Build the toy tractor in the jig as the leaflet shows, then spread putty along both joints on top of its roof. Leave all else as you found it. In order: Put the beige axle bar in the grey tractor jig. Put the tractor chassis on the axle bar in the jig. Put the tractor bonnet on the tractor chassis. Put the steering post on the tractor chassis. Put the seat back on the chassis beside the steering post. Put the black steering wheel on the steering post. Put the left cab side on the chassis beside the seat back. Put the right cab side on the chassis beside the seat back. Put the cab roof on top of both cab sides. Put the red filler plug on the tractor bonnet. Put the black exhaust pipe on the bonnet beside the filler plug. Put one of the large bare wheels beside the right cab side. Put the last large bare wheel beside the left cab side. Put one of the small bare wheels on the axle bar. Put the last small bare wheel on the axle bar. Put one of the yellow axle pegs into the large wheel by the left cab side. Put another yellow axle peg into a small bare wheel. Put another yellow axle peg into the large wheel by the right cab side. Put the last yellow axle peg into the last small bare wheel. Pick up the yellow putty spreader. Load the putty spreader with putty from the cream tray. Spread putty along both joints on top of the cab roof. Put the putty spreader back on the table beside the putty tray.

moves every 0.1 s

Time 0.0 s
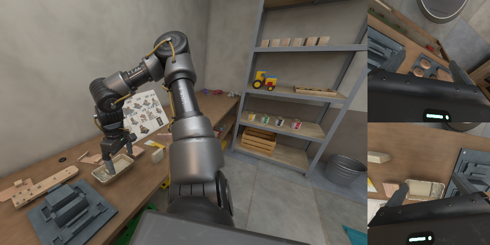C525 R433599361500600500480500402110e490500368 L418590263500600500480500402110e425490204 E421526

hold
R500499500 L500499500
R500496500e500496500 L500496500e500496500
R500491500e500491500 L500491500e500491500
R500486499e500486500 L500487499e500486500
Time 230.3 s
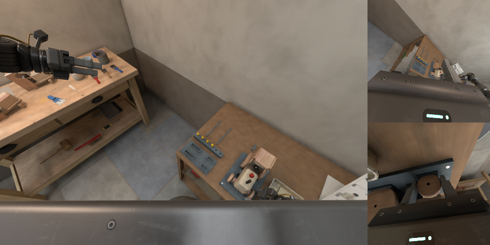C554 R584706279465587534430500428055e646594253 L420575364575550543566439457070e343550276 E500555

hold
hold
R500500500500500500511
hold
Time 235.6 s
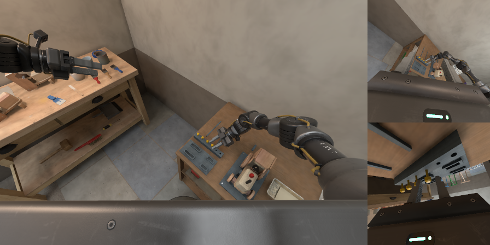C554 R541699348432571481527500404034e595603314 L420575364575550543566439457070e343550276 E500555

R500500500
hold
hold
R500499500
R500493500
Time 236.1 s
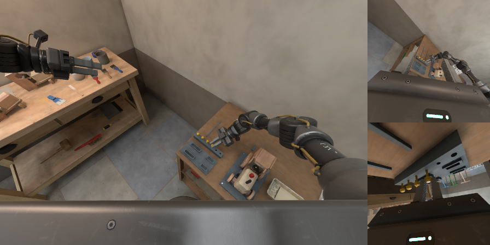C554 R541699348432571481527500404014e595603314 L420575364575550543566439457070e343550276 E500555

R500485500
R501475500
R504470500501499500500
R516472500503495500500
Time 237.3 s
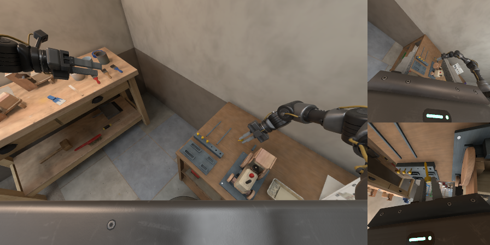C554 R580678345438577487560536428014e628580303 L420575364575550543566438456070e343550276 E500555

R561494476523484500500e537479462
R558495471523484500500e534481461
R556495466522484501500
R553496461522483502500
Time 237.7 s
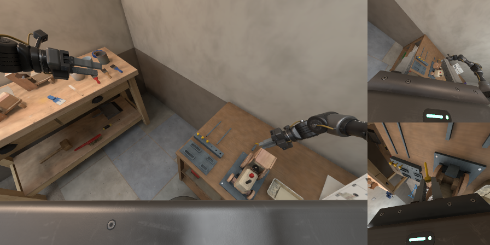C554 R607675333439580501573556462014e642572286 L420575364575550543566438456070e343550276 E500555

R549498458521482502500
R545501454521482502500
R541503452522481503500
R533508451523481504500
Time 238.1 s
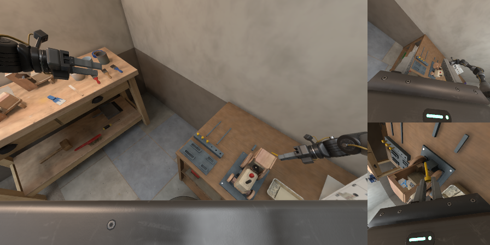C554 R625676315436576508576564499014e650569271 L420575364575550543566438456070e343550276 E500555

R524513453524481504500
R511522456525481504500
R497530462525483504500
R481538471524486504500
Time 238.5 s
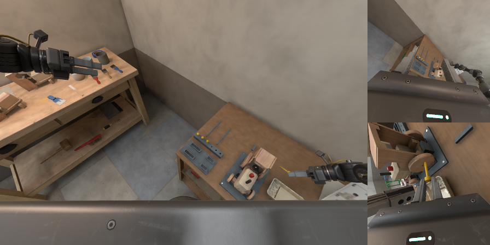C554 R631684298429568515568562541014e651576262 L420575364575550543566439456070e343550276 E500555

R471541479523489503500
R470534490517493502500
R476522498511497501500
R483511505
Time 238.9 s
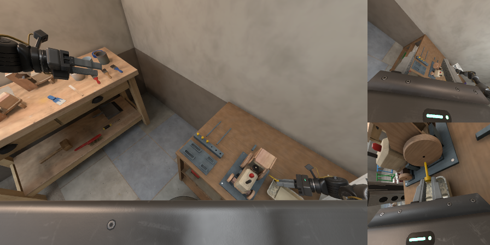C554 R621696292424562522560552561014e646591259 L420575364575550543566439457070e343550276 E500555

R488504507502500500500
hold
R498500502
hold
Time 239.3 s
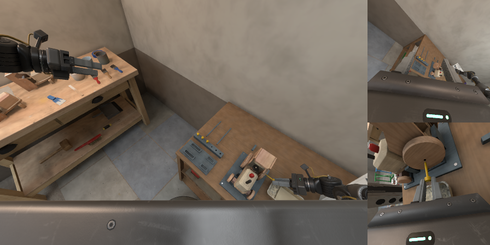C554 R617698294424561524560550563014e646592259 L420576364575550543566439457070e343550276 E500555

hold
R499500501
R497500502
R496500503
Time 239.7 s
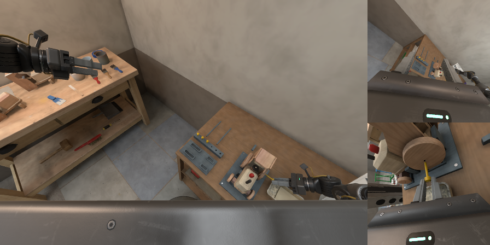C554 R617698294424561524560550563014e645592260 L420575364575550543566439457070e343550276 E500555

R496500504
R496500505
R496500504
R496500504
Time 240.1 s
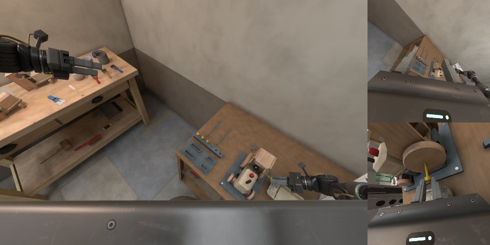C554 R615698296424561524560550563014e645592261 L420575364575550543566439457070e343550276 E500555

R495500504
R495500504
R495500504
R496500504
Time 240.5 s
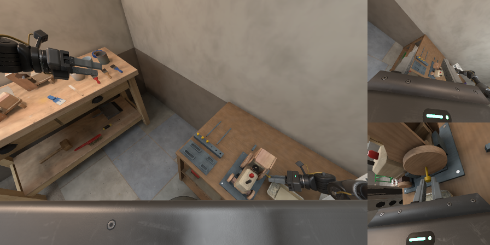C554 R613698298424561524560550563014e645592262 L420575364575550543566439457070e343550276 E500555

R495500505
R496500505
R495500504
R496500504
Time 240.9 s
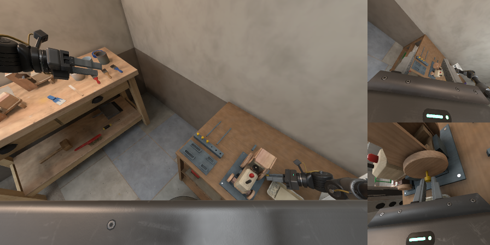C554 R611698299424561524560550563014e645592263 L420575364575550543566439457070e343550276 E500555

R495500504
R496500504
R496500504
R496500505
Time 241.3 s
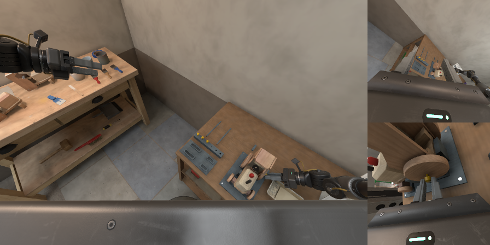C554 R610698301424561524560550563014e645592264 L420575364575550543566439457070e343550276 E500555

R495500505
R495500504
R495500504
R496500504
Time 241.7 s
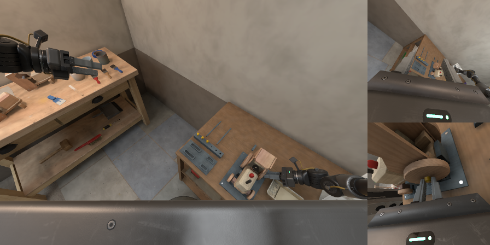C554 R608698303425561523560550563014e644591265 L420575364575550543566439456070e343550276 E500555

R500500500
hold
hold
hold
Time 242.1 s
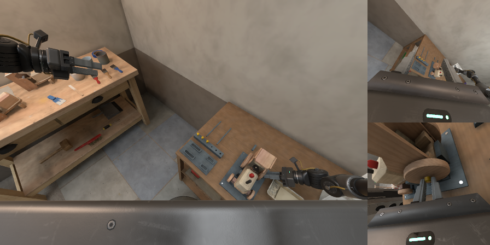C554 R609698302424561523560550563014e644592265 L420576364575550543566438457070e343550276 E500555

hold
hold
hold
R499500501499500500512
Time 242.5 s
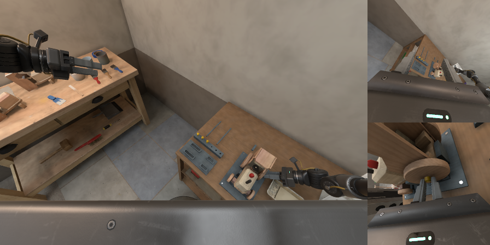C554 R608698302424561524560550563014e644592265 L420575364575550543566439457070e343550276 E500555

hold
hold
hold
R500500500
R504500496
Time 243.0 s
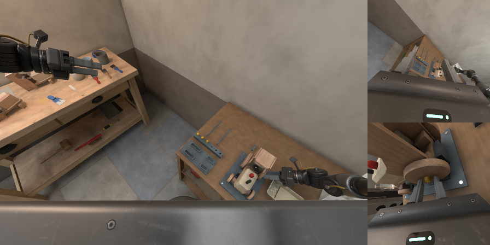C554 R608698302424561523560550562026e644591265 L420575364575550543566439457070e343550276 E500555

R510499491
R515496491499501500500
R518491496497503500500
R522480510492507501500
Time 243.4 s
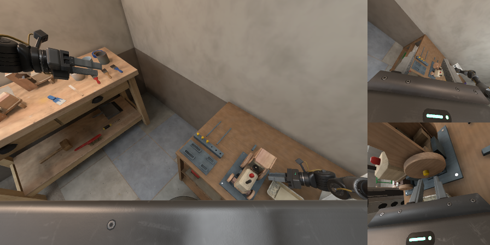C554 R613696300425562523561551561026e646590263 L420575364575550543566439456070e343550276 E500555

R525469523487511501500
R521464536482514501500
R512465543479516501500
R497471548476518501500
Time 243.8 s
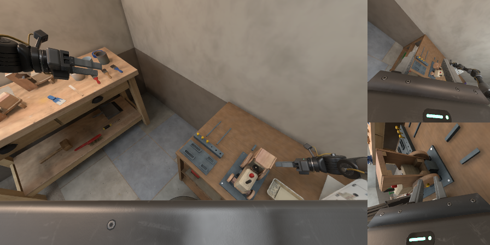C554 R622682315428566522570565531026e649579266 L420575364575550543566439457070e343550276 E500555

R484480548475519500508
R470488547474519500500
R461494545475518499500
R452499542476518498500
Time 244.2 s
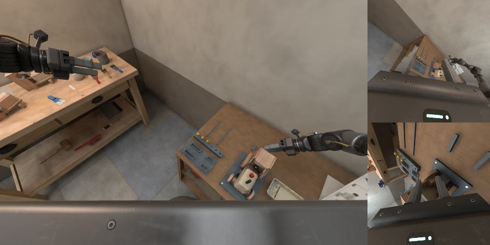C554 R609678333434573516572568488034e646576277 L420575364575550543566439457070e343550276 E500555

R448502539476518497500
R445504535477518497500
R444506531478517496500
R441507527478518496500e467510541
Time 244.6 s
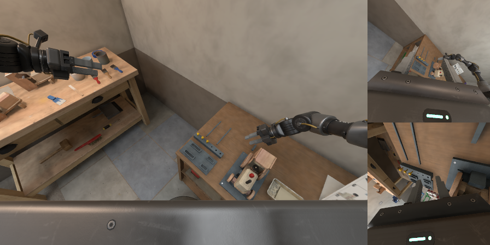C554 R587680347440580507567555450034e636580292 L420575364575550543566439457070e343550276 E500555

R440508524478518496500
R439508519479518495500
R436509515479519494500
R435510511479520494500
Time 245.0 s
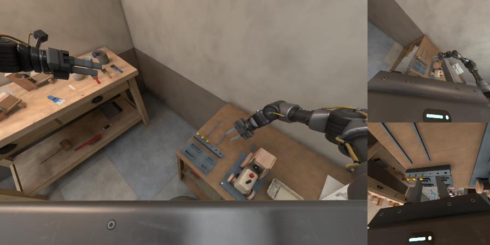C554 R562683354446584497553531421034e620585308 L420575364575550543566439457070e343550276 E500555

R437511506480519494500
R437511501481519494500
R442512497482518494500
R456512496487514495500
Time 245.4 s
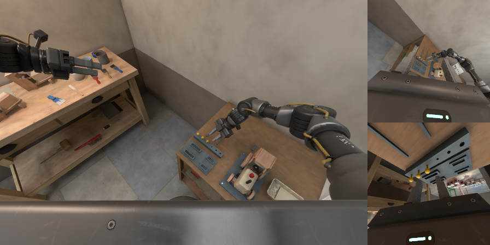C554 R538688355450586488532504405034e601592317 L420575364575550543566439457070e343550276 E500555

R472511496492509497500
R488510498
R497512499
R501508500500500500500
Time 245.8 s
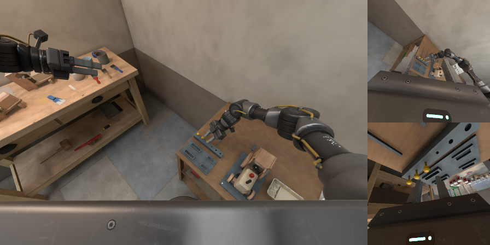C554 R533692354451586486526500404034e593596319 L420575364575550543566439457070e343550276 E500555

R501503500
hold
hold
hold
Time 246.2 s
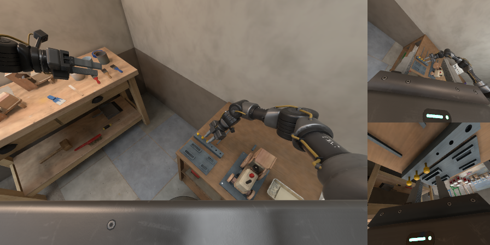C554 R533693354451586486526500404034e592597319 L420575364575550543566438457070e343550276 E500555

R501506500
R501511501500500499500
R500514500
R500512501
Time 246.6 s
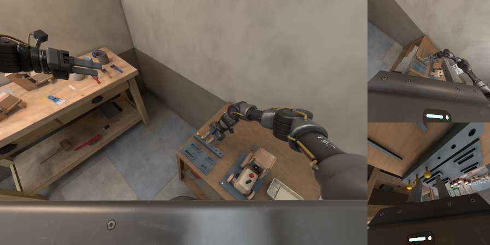C554 R533697354452587486526499404034e589598319 L420575364575550543566439457070e343550276 E500555

R500510500
R500506500
R501503499
R501501499501500500473
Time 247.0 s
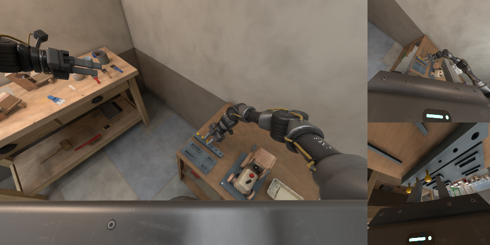C554 R533699354452587486527499404034e587600319 L420575364575550543566439457070e343550276 E500555

hold
R500500500
hold
hold
hold
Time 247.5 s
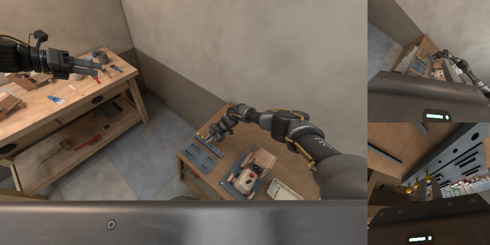C554 R533699354452587487527500404014e588600319 L420575364575550543566439457070e343550276 E500555

R500499500
R500493500
R500484500
R500471500e518483504
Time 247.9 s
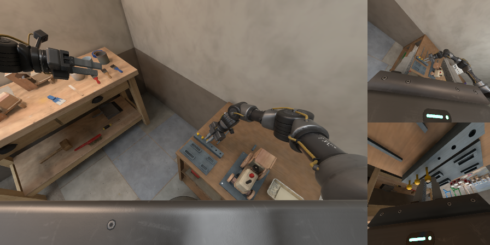C554 R533695354452587487526500404014e590599319 L420575364575550543566438457070e343550276 E500555

R500463500e521478504
R500466500
R500477498
R501483492501499503500
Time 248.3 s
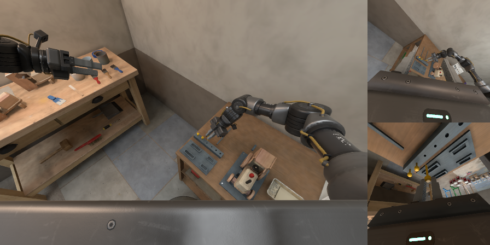C554 R533683354452587487526501404014e597592320 L420576364575550543566439456070e343550276 E500555

R502482483504499506500
R504474468509498511500
R505465456514497515500
R508461449518495516500
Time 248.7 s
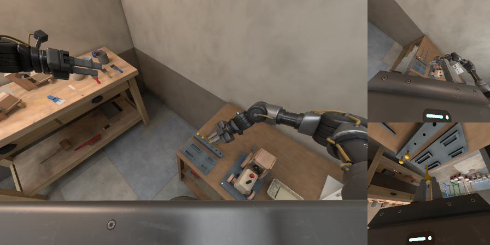C554 R535672341440580498528519406014e616591308 L420576364575550543566438457070e343550275 E500555

R510463449522493515500
R512469453525490513500e552491442
R513476460525489510500e541490448
R509486476518493506500e525492466
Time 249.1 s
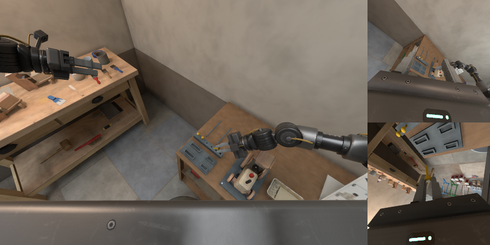C554 R539660323428568514534552422014e637588286 L420575364575550543566438456070e343550276 E500555

R504496491e510496486
Re501500498
R500501501
hold
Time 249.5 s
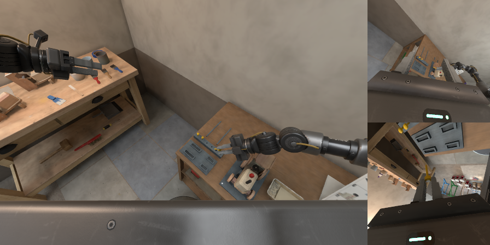C554 R540660322427567515534555424014e639587282 L420576364575550543566439457070e343550276 E500555

R505497493506496500500
R514493482516491501500
R522491475523488501500
R527490473526486500500
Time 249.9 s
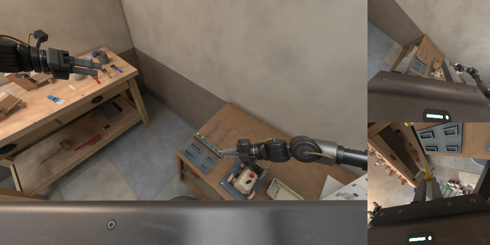C554 R546657316425562521542570443014e644584274 L420575364575550543566438456070e343550276 E500555

R529491474526485499500
R531492474526484499500
R533493475526484498500
R537494473528483497500
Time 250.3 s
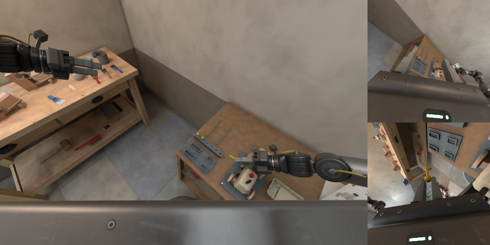C554 R559654305421556526553583482014e652575260 L420576364575550543566438457070e343550276 E500555

R539495471528484497500
R539498470527485497500
R540501470527486496500
R540505469527486495500
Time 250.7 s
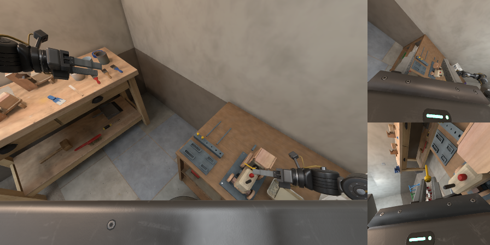C554 R574653293419550529557578525014e655565248 L420575364575550543566439456070e343550276 E500555

R540512468527487493500
R539520466528489492500
R536530465528491490500
R533540466527493489500
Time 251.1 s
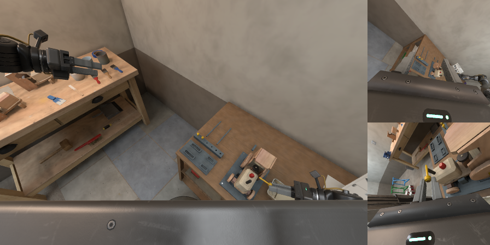C554 R590662280420548536559554560014e656563244 L420575364575550543566438456070e343550276 E500555

R527549469525496488500
R521557473524499487500
R513562477521501486500e480568496
R508565481519503485500
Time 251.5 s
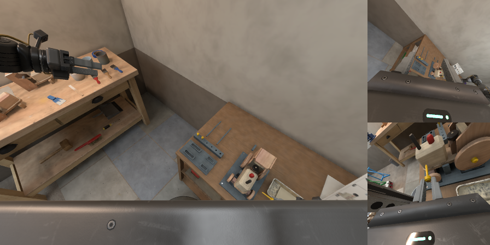C554 R598682270426548547563526573014e651583243 L420575364575550543566439457070e343550276 E500555

R504562485515504486500
R501554489512504488500
R498539495508504492500
R496520501504503496500
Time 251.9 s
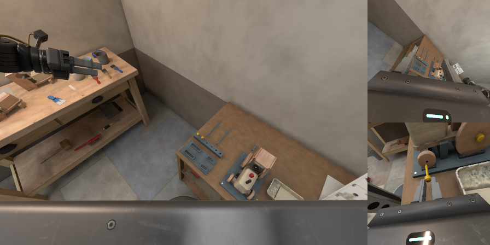C554 R598703265436549559569501573014e639606236 L420575364575550543566439456070e343550276 E500555

R494508506501502498500
R493502509
R492501508
hold
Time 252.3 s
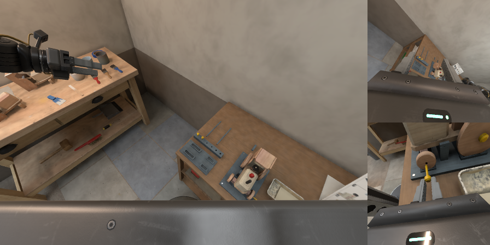C554 R596705267437550560569500572014e638608236 L420576364575550543566439457070e343550276 E500555

R499500501
hold
hold
R500500501
R499500502
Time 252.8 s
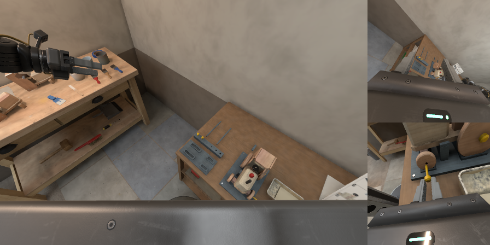C554 R596705268437550560569500572014e638608237 L420575364575550543566439457070e343550276 E500555

R499500503
R498500504
R497500504
R495500504
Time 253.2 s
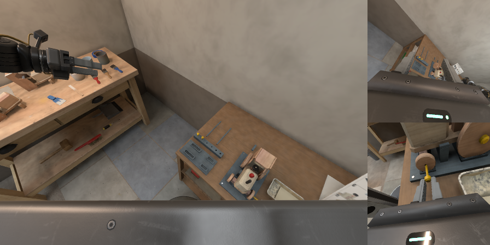C554 R595705269437550560569500572014e638608238 L420575364575550543566439457070e343550276 E500555

R495500504
R496500504
R496500504
R496500505
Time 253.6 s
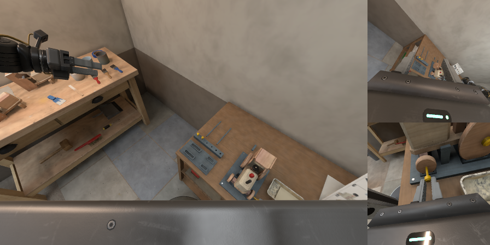C554 R593705271437550560569500572014e638608239 L420575364575550543566439457070e343550276 E500555

R495500505
R495499504
R496499504
R496500504
